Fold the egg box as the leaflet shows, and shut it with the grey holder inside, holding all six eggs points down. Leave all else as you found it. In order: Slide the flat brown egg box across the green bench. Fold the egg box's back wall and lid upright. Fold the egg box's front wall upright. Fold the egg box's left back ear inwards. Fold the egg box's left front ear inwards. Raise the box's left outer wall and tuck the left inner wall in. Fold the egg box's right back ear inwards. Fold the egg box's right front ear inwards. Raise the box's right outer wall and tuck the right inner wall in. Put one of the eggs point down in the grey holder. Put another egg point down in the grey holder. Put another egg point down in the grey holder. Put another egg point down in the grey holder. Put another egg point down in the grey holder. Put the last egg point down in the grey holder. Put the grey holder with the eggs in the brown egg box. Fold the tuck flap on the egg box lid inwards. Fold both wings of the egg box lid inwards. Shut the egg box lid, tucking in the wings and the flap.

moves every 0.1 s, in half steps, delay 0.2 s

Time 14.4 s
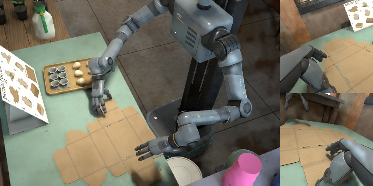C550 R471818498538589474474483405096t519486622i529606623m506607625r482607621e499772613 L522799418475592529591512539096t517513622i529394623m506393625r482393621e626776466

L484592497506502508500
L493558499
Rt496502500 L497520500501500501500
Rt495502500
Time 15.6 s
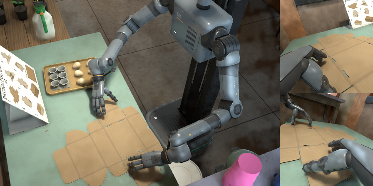C550 R471820499538589474475482405083t572529615i532628611m506629620r481620616e499773613 L517819418471589536592515537096t518515621i529394623m506393625r482393621e620780469

Rt481526486i500504496m500507492
Rr499505495 Lt498497501
Rt494504498 Lt500499500
Rt494504498i500501498 Lt511491503i501493497m500497500
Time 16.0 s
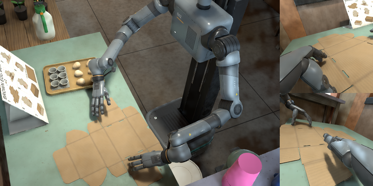C550 R471820499538588473475482405031t565599576i533642598m506652602r478641600e499773613 L517819418471589536591515537096t517514622i529394623m506393625r482393621e620780469

Rt495503499i500501498 Lt544464499i502482491m500484497r499493497
Lt560433484i503470480m500468489r498479491
Rt499500500i500501498 Lt545412462i503471477m500468485r497474486
Rt499500500 Lt500413453i502482484m500471481r497473481
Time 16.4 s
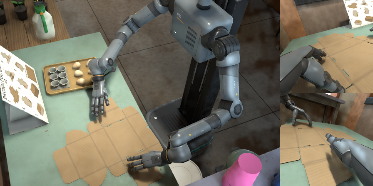C550 R471820499538588473475482405028t559603574i533642598m506653601r478644597e499773613 L517820418471589536591515537096t545496624i530383618m506383624r482389620e621780469

R500498500 Li501493493m500486489r498483486
Re495494503 Li500496496m500491491
Lt489492496r499495495
R500504500 L500504500t495497499m500497497
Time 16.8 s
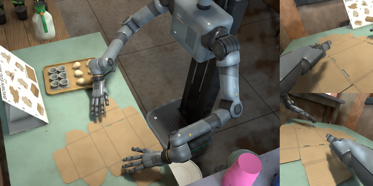C550 R471820499538588473475482405027t558603574i533640600m506653601r478644597e499773613 L517819418470589535591516538030t565402576i533359599m506350605r478359601e621780469

R502526504 L500526503i500498497
R502548507 L502546504t499499500
R500548506 L500546503
R499532501 L500534500i500499498
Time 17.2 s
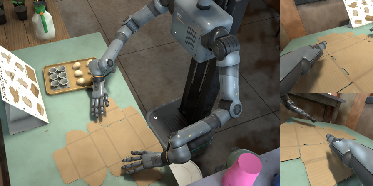C550 R471824499538588473475482405027t558603574i533640600m506653601r478644597e499773613 L517823419470589535591516537028t558397574i533357597m506347601r478356597e620781470

R500516500 L500518500t501500500i500499498
Li500499498r500500499
R500506500 Lt501500500r500501501
Rr500498503 Lr500502502
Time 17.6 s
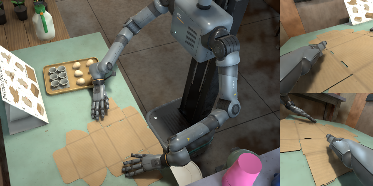C550 R471829499538588472475481405027t558603574i533640600m506653601r478646595e501774612 L518829419470589535591517537028t559397574i533359599m506347601r478354595e619782471

Rr500497504 L500502500501502499500
R508500499504496498500 L505500510503504497500r500503504
R517496502504494498500 L510498516501506496500t499499500
R519494517505492497500 L516496522502508494500t498499500r500504505
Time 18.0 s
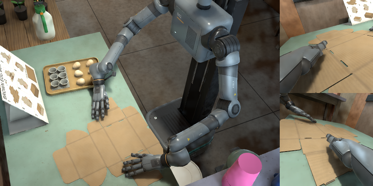C550 R472829499537589473476481405027t558603574i533640600m506653601r478646595e501775612 L518829419470589535592516536027t560397574i533360600m506347601r478354594e619782471

R518494537505490497500 L522496527502512494500t499499500
R520494553508488497500r500497503 L525496532502514494500t499500500
R524494561510486498500r500497503 L527496539504516493500t501500500r501504505
R524494567511484496500r500497503 L530496542504518493500t499500500r501505505
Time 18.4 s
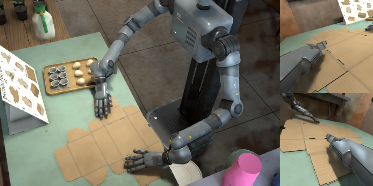C550 R475828505540589477482483403027t558603574i533640600m506653601r478645596e501774615 L521828424475589537594513530027t559397574i533360600m506347601r478354596e622781471

R524494567511484496500r500497503 L531496541502518491500
R524494567510484498500 L529496539502518491500
R524494567510484498500 L528496541504518493500
R525494565510484498500r500497503 L528496541504518493500r500504504
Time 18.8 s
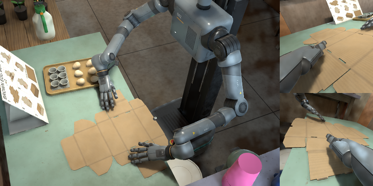C550 R480826519542590488492490401027t558603574i533640600m506653601r478644597e501772626 L528827433484590541598509518027t558397574i533360600m506347601r478356597e628780472

R524496564508486497500 L529498539501518493500r501504505
R522498557505488497500r500497503 L525500535502518494500r500503504
R519500548504488498500r500497504 L520500529503516497500
R514502536503490500500 L516502522501512499500
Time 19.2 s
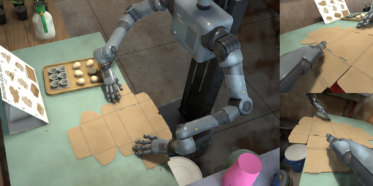C550 R485825533543590497503495400027t558603574i533640600m506653601r478643597e502768636 L534826441493590543600505506027t557397574i533360600m506347601r478356597e633779473

R510502525501494499500r500498503 L512502516500508497500
R507502514501496499500r500498502 Lr500503503
L502502504503502497500
hold
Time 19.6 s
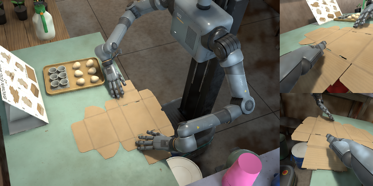C550 R488825541543590499509495400027t558603574i533640600m506653601r478644598e504766641 L537825445497590543600504498027t557397574i533360600m506347601r478356598e636778474

R500502500
R499498501r500499502 L500498500r500503503
R490478502501502501500 L496480502500502500500
R480456501499504504500 L492462503497502503500r500502502
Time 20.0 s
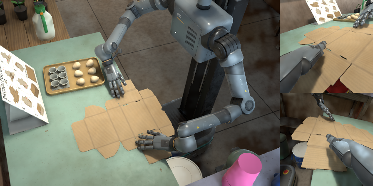C550 R488825541543590500509495401027t558603574i533641599m506653601r478644597e504766642 L537825445497590544600504498027t557397574i533360600m506347601r478356598e636778473

R468456506492508512500r500500499 L490468523491506510500r500499499
R456470514487514521500e509476535 L493486544485508516500r500497497
R449476516485518526500r500500499 L494496556481510521500
R447480517483518528500r500499500 L492500560480510522500
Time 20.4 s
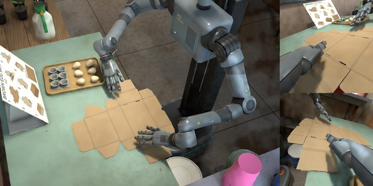C550 R481817542535593493503491400027t558603574i533641599m506653601r478642601e504762647 L535820450492592538599511494027t557397574i533360600m506347601r478357599e639778476

R451490516484516524500r500503496 L493508563480510522500
R454498513486516522500 L491514564479512524500
R455506511486516522500 L490518566477512525500
R458508514486514522500 L491520567477512525500
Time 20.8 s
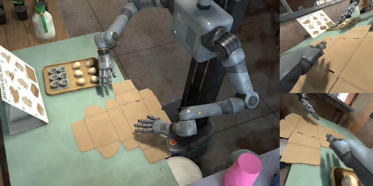C550 R471814545518596480494480402027t558603574i533641599m506653601r479640603e507760652 L534821462481595527596524484027t557397574i533360600m506347601r478356597e643779483

R460510512487514521500 L491520567477512525500
R461514505488512519500 L491526561479510524500
R467522489492506515500 L494548540487506515500e504510535
R476530473496498507500 L497568519495504506500e493512520
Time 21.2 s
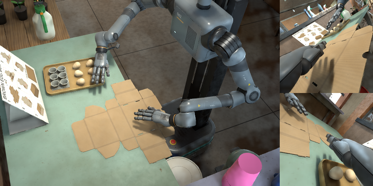C550 R461816547500595469487469406027t558603574i533641599m506653601r479641601e512761655 L531826476465593513588537470027t557397574i533360600m506347601r478356597e649781494

R481526473499494501500 L498560506
R489516482 L499540499
L500518500
R501500499 L503508503500500500500
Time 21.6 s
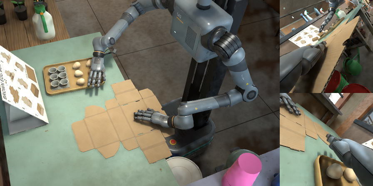C550 R456822542497594466490466407027t558603574i533641599m506653601r479641601e511766650 L530838480461591510585540466028t557397574i533358598m506347601r478356597e648783499

Li500499499
R499500499500498500500 Li500499498
R500500500 Lt501500500
hold
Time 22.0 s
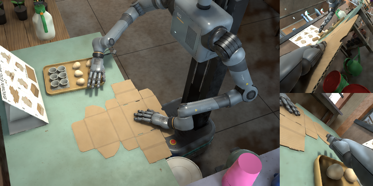C550 R456822541497594466490466407027t558603574i533641599m506653601r479641601e511766649 L530839480460591511584541466028t557397574i533357596m506347601r478356597e648783499

Li500500499m500500499
Li500500498m500501500
R499502501 Li500500499
Li500500498
Li500500498
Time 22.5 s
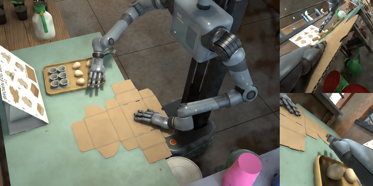C550 R456822542497594466491466406027t558603574i533641599m506653601r479641601e510766649 L530839480460591511584541466028t558397574i533357596m506347601r478356597e648783499

Li500499497
Li500498495
Li500498495
R497502497 L499506499495500506500t499500500i500497494m500499500
R494506492500498500500 L493514496488500519500i500497493
R492510482499496501500 L490518494486500528500i501496492m500501502
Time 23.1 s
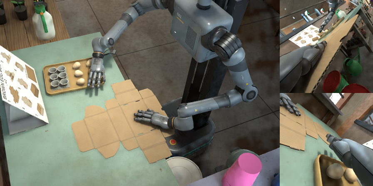C550 R456822542497594466491466406027t558603574i533641599m506653601r479641601e511766649 L530839480459591510584542466028t558397574i533356595m506347601r478356597e648783499

R490514469499496501500 L490516494488500529500i500498496m500502502
R492516455497494500500 L490514494489498525500t499499500i500502503m500501502
R492514442497490500500 L493512493488498519500m500502502
R494516428497484500500 L495510493491498513500t500500501m500503503
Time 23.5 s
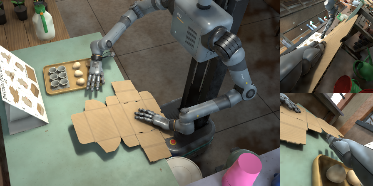C550 R454824537497594465494465407027t558603574i533641599m506653601r479641601e509768645 L527841479441581503574555462031t557397574i534352589m506346600r478355596e647784502

R497516409496478499500 L497508495t501501501i500503504m500502502
R505514398494474500500 L498508496497500500500i500500501m500503504r500502502
R512512393494472500500 Lt500500501i500501502
R519508394496472499500 Lt501500500i500502503m500504505
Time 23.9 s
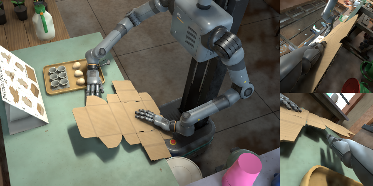C550 R454828520503593462506462408028t558603574i533641599m506653601r479641601e503772630 L526841479434575500569560460029t557397574i534356594m506345599r478355596e645786506

R522504397496472499500i500502497 Li500503504r500502502
R520498417493478499500 L504506498502500489500i500503504m500504504
R517492448493488499500 L507504501508500475500t502501500
R514484478497496497500i500504495 L511500502511500467500i500502502r500502502
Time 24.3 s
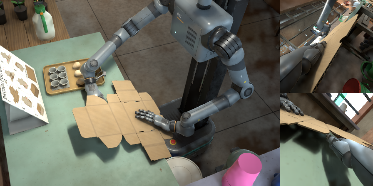C550 R459829497512591460526458413027t558603574i533641599m506653601r479641601e498772605 L526841479434575500569560460029t557396574i534356595m506346600r478356597e645786506

R515478495500498497500 L513498503511500464500m500505505r500502503
R514474502503498497500t499501500 L513498503512502460500
R516470506505498494500r500503496e489492525 L511502502510502458500t499500500i499504504r500503504
R528466514511496491500 L509506502509502463500m500505506r501505507
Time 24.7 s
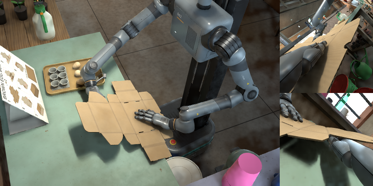C550 R462825493515590459528456415028t557603574i533643597m506653601r478641601e498771599 L529839480450586507579549464030t559397574i533356595m506345598r478353594e648782499

R544466526517492483500t501500500 L504510501504502471500r501507508
R557474532521488476500t502499500 L503514500502502480500i500503504r501508510
R564488533521488473500t502499500 Li499504504m500507508r501509511
R566502531522488472500t502499500i500500499 Li500503504m500507509r501508509
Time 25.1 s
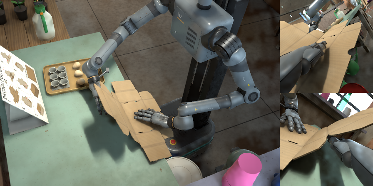C550 R470819498524592469529462412028t556604574i533643596m506653601r478641601e496769606 L531837480464592512585538465030t558397574i533357596m506344597r478352592e649781494

R563512526525490474500i500501498 Lm500507509r501506507
R558508513529492480500t505498499 Lm500508509r501505505
R554500502533494489500i500502497 L504512498499498489500m500507507r501505505
R549494498535496496500 L504514498m500506506
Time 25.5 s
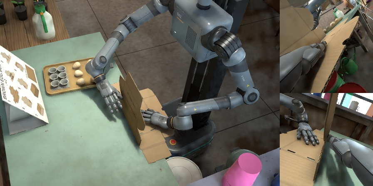C550 R485819505543589488529473408027t554604574i533642598m506653601r478641601e495769609 L531838480465593513586537464029t558397574i533357596m506347601r478356598e648781493

R546498506536498502500t506498500i500502497e481476494 Lm500506507
R539504510530502511500t504499500i500502497e485480505 Li500502502
R533512514523506523500t507498500i500500499 Lm500507507
R525516511514506523500t499501500i500501498 Lm500509508
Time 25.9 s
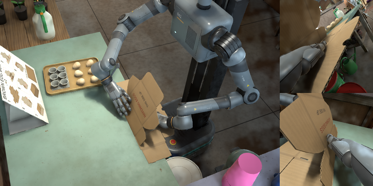C550 R495818507544589512530497405028t559603573i533642598m506653601r478641601e493765607 L531838480466593513586537465029t558397574i533357597m506347601r478356598e648781493

R513512506t497501500 Li500503503
Ri500496503 Lm500507507
Ri500499501 Lr500504504
Ri500496503 Lm500507507
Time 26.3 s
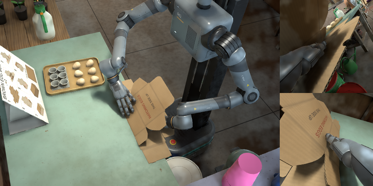C550 R498819509535592515525506403029t559603574i534644595m506653601r478641601e492764611 L531838480466593513586536465028t558397574i533358597m506348602r478357598e648781493

R506512500506496502500i500499500 Lm500507507r500503504
Ri499496503
Ri500498500 Lr500503504
Ri500496502 Lm500507508r500503503
Ri500497500
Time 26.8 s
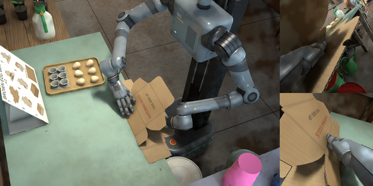C550 R498819509535593514524506403029t558603573i533644595m506653601r478641601e492764611 L531838480466593513586536465028t558397574i533357596m506347601r478356598e648781493

Ri500497501
Ri500498502m500499501
hold
Ri500498504m500499502
